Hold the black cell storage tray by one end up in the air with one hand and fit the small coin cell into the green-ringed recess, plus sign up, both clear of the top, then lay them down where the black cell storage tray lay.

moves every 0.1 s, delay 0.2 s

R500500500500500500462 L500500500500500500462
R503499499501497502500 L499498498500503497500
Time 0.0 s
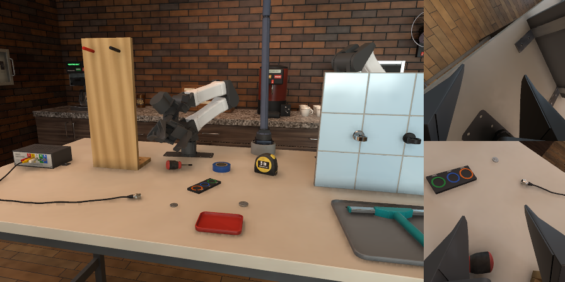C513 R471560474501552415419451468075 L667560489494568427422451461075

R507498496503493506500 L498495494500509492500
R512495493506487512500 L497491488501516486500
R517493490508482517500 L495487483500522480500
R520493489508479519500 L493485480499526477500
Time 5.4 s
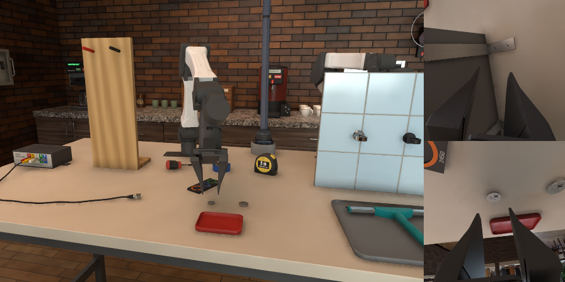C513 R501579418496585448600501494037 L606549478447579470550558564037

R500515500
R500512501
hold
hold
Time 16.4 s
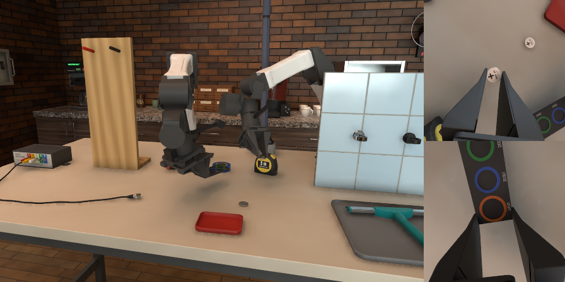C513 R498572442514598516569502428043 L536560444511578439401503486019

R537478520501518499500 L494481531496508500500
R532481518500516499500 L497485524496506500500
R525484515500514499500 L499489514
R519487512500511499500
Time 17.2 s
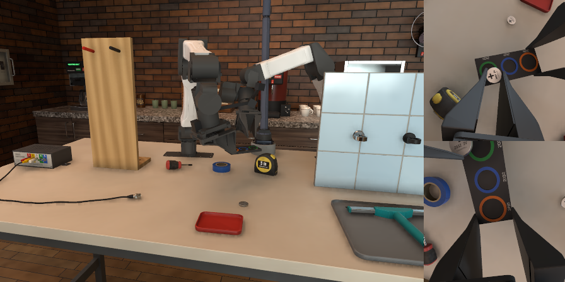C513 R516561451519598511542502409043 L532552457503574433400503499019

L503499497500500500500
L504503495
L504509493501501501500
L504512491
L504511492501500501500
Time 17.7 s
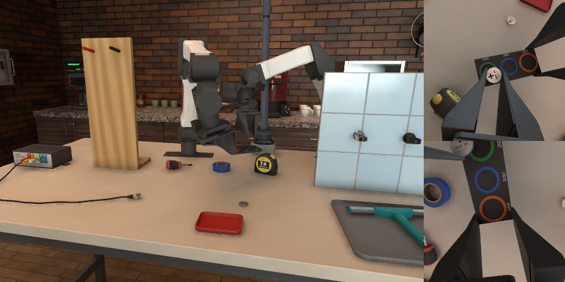C513 R516561451519598512542503410043 L533553456503574433400503499019

L502508496
hold
hold
L500499500
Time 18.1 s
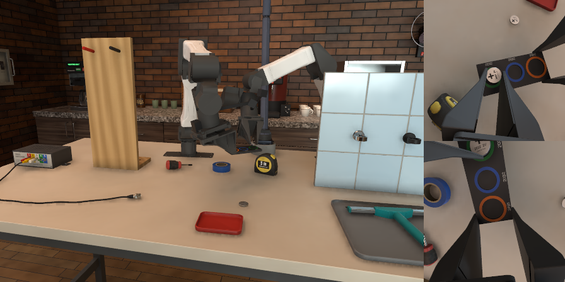C513 R516561451519598512542503410043 L534558454502575434400503499019

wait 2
L501501498
L501503498
L501505499
L501505500
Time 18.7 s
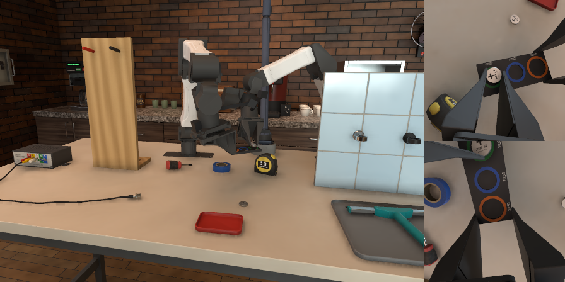C513 R516561451519598512542503410043 L534558454502575434400502499019

L500504502
R503497501499500499500 L502503503
L502503505
L501503506
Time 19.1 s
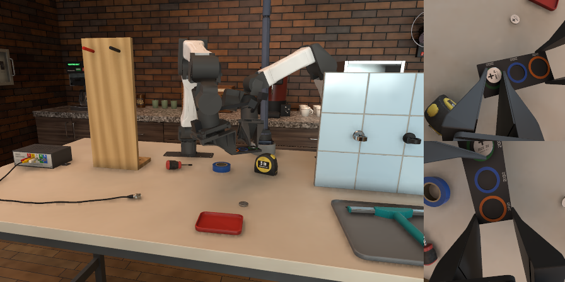C513 R516561451518598511543503410043 L534559454502575433400502499019

R502496501 L501502507
L501502507
L501503506
L501503505
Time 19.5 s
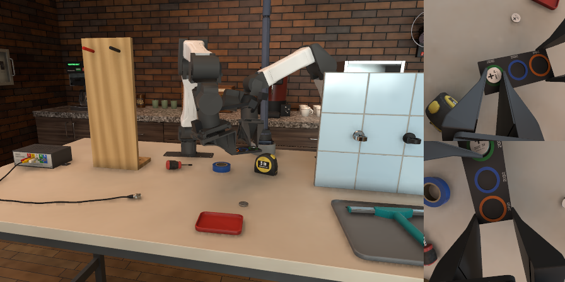C513 R516561451518598512542503410043 L534559456501574433400501499019

L501503505
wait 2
L501503503502500498510
L501502503
L501501502
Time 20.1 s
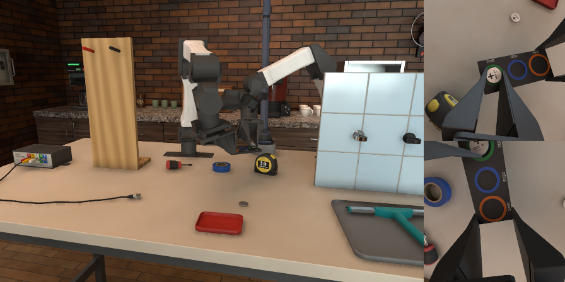C513 R516561452518598512543503410043 L534559456501574433400501499019

L500500501
L499496501
L499491501
L501485503
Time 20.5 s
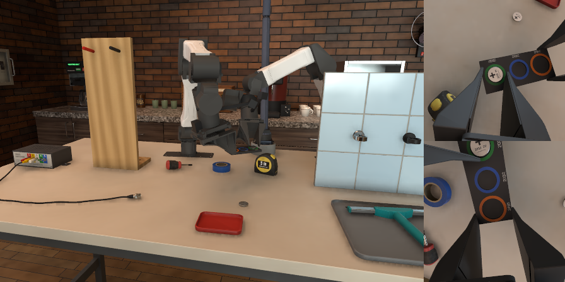C513 R516561452518598512543503410043 L534558455503575434400503499029

L504480506
L508478507
L509481510
L506488509
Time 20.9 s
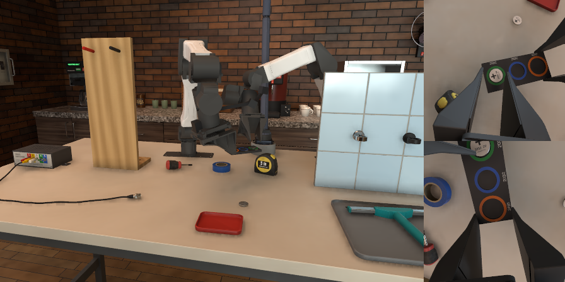C513 R516561452518598512543503410043 L536554456504575434400504499029

hold
hold
L500499501500500501500
hold
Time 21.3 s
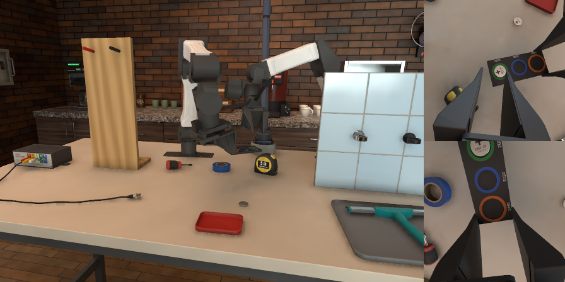C513 R516561452518598512543503410043 L537550459503575434400503499029

hold
R494501494499496498500 L507496505
R485506488499490498500 L514494509
R473513481499484499500 L522492514
R463519478500480499500 L527492517
R457524480500479500500 L531491519
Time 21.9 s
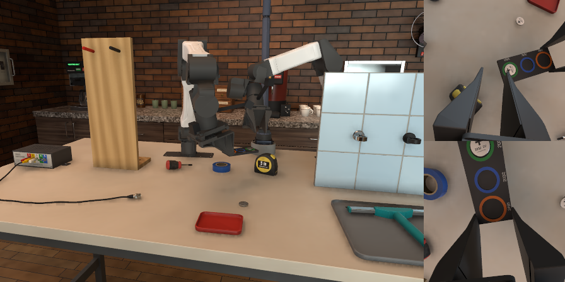C513 R511564448518598513553502415043 L542548461502575434400502499029

R456528483500479500500 L531490519
R460533488501482500500 L526492515
R466537491501485500500 L519494511
R479535495501491500500 L511497505
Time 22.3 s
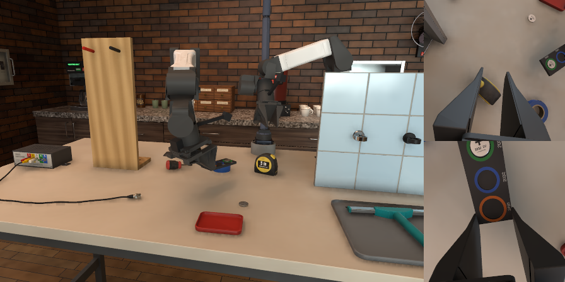C513 R495574441514598517573501432043 L552545468502575434400502499029

R490527497 L506498502
R497518500
R499513502
R499511502
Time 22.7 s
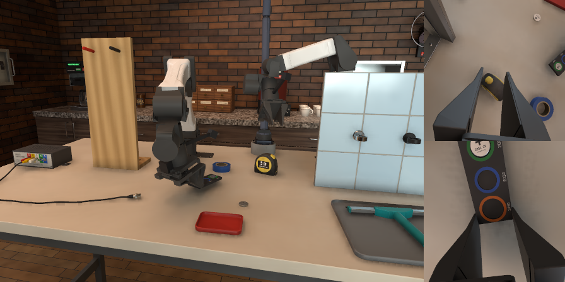C513 R490584439512598517578501438043 L554545469502575434400502499029

R499511502
R499509502
R498507502
hold
